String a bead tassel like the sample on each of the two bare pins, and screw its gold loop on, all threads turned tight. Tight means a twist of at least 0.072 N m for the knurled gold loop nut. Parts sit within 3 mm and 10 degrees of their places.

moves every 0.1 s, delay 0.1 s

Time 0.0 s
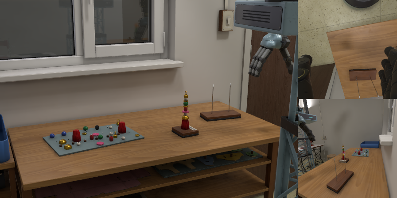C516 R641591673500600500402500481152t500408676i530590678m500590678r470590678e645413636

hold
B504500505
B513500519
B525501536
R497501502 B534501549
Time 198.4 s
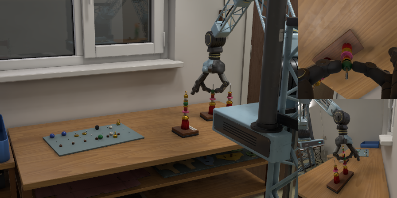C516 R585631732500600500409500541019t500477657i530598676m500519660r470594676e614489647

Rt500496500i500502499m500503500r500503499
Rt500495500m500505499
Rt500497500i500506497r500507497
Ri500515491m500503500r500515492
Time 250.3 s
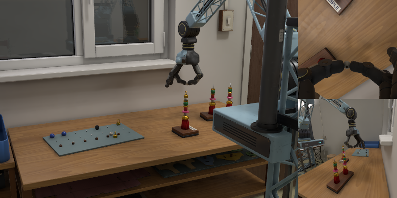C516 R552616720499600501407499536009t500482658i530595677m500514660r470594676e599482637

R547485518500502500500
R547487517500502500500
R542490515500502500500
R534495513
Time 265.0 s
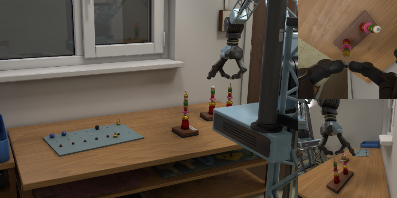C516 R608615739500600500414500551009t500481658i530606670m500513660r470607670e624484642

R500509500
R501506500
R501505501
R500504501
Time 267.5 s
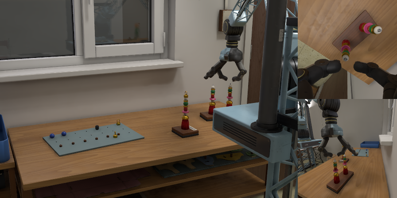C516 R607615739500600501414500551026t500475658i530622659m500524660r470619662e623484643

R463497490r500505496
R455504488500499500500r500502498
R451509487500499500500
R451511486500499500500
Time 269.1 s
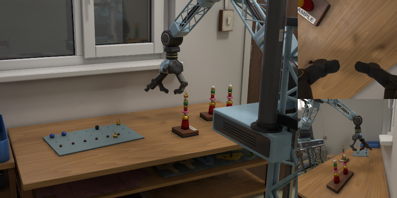C516 R527629717501600500411501546030t500472658i530624657m500525660r470622659e582492643

R451512486
R451511486500499501500
R451512486500498500500
R452512487
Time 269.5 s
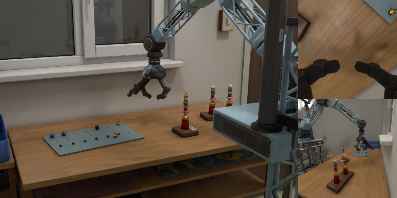C516 R505634712500600500411500545030t500472658i530624657m500525660r470622659e569499642

R452512486
R451512486500499501500
R451513486
R453514487500499501500
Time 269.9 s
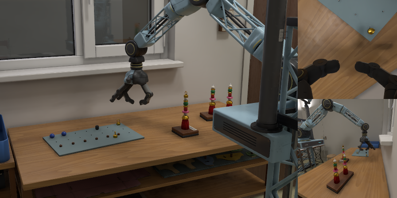C516 R483640706500600500410501543030t500472658i530624657m500525660r470622659e556508641

R459515488
R468516491501499500500
R480516495
R490514497
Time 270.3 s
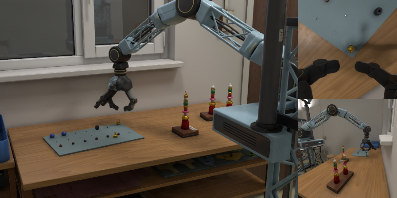C516 R465646701501600500409501542030t500472658i530624657m500525660r470622659e544520640

R498508499
hold
R500500500
hold
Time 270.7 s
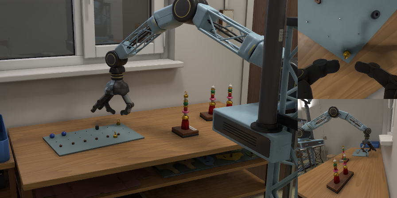C516 R463650700500600500409500542030t500472658i530624657m500525660r470622659e542523640

R500502500
R501508499
R501516499
R500523499
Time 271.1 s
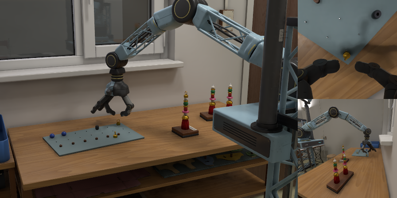C516 R463653700500600500409500542030t500472658i530624657m500525660r470622659e542523640

R500525500
R500520500
R501514500
R500506500
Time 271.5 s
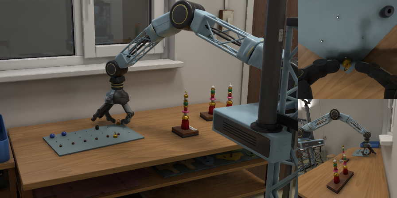C516 R463662700500600500409500542030t500472658i530624657m500525660r470622659e540529642

hold
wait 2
Rt500503500m500496500r500502498
Rt500505500m500495500
Rm500495500
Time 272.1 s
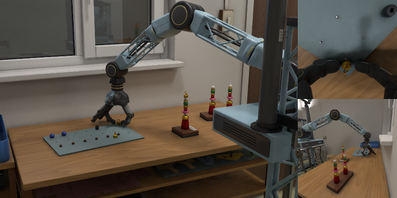C516 R463663700500600500409500542029t500473658i530624657m500525660r470622659e539530642

Rt500504500m500495500r500503497
Rt500503500m500495500
Rt500503500m500495500
Rt500503500m500495500
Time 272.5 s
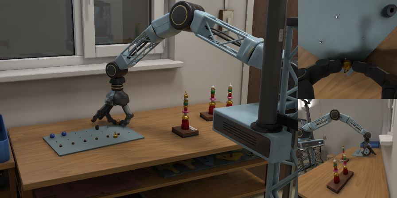C516 R463663700500600500409500542018t500478658i530624657m500519660r470621660e539530642

Rt500500499i500500501m500498498r500503497
Rt500501498i500495504m500495497r500501499
Rt500503497i500493506m500493495r500496503
Ri500490509m500494497r500493505
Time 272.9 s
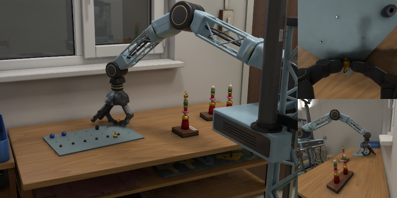C516 R463663700500600500409500542015t500478658i530624658m500516660r470620661e539530642

Rt500505498i500493505m500494498r500493505
Ri500495504r500496503
Ri500494504
Rt500505498i500493504m500493497r500501499
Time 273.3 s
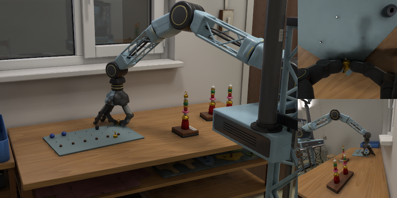C516 R463663700500600500409500542014t500479657i530612668m500515659r470608670e539530642

R501497500
R500492500i500495503
R500484500i500494503r500502499
R501476501
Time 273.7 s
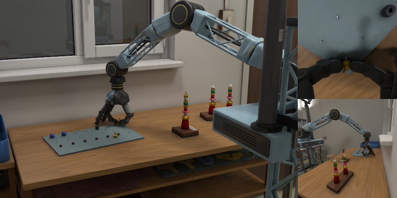C516 R463662700500600500409500542013t500479657i530604672m500515659r470605672e540529642

R508471502
R517471504i500496502
R528472508e525473504
R539474511499500500500e531471506
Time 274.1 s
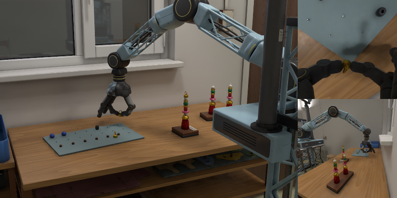C516 R466650701500600501409500542013t500479657i530599675m500515659r470607671e544521640

R546477513
R547480512
R548482512
R548482513
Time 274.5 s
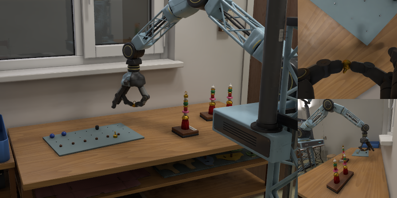C516 R485640706500600500409500541013t500479657i530597676m500515659r470607671e558508642

R548482514
R548483513
R549483513
R549482513500499500500
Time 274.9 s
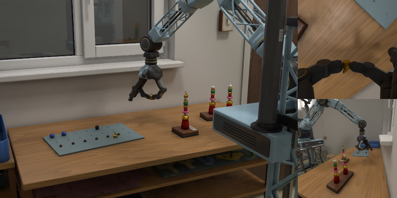C516 R506633711500600500409500542013t500479657i530597676m500515659r470607671e571498642

R548482514
R548483514
R548483513
R548483513
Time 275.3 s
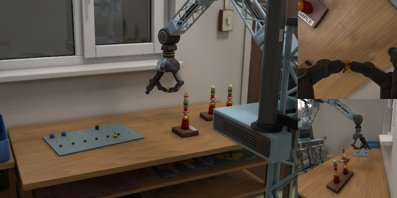C516 R528625717499600500409499541013t500479657i530597676m500515659r470607671e585490641

R548482513
R548483513
R549482513
R549483513
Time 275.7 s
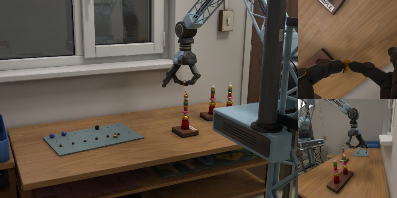C516 R549617722499600500409499541013t500479657i530597676m500515659r470607671e597484639

R548483514
R548484513
R545486512
R539490511
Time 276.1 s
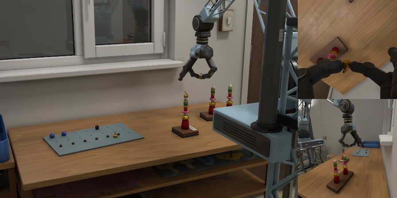C516 R570610728499600500409499541013t500479657i530597676m500515659r470607671e608480637

R529497508
R519503505
R510505502
R503503501
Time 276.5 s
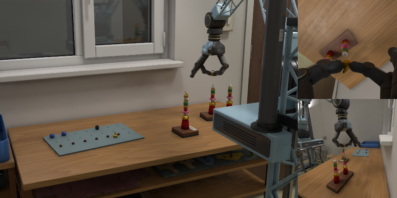C516 R584608731499600500409499541013t500479657i530597676m500515659r470607671e614480637

hold
hold
hold
R500508500
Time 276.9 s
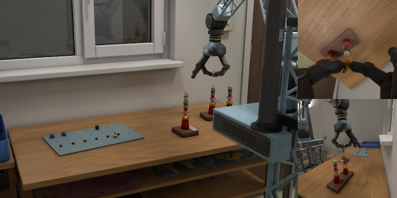C516 R584609732500600500409500541013t500479657i530597676m500515659r470607671e614480638

R500515499
R500518499
R500516499
R500514499
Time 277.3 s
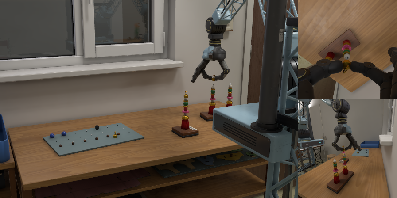C516 R585615731500600500409500541013t500479657i530597676m500515659r470607671e614482640

R500510500
R500506500
R500504501
R500504501
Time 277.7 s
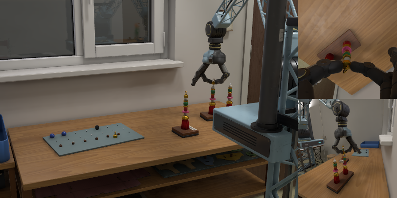C516 R585619731500600500409500541013t500479657i530597676m500515659r470607671e614484642

R500504500
hold
hold
hold
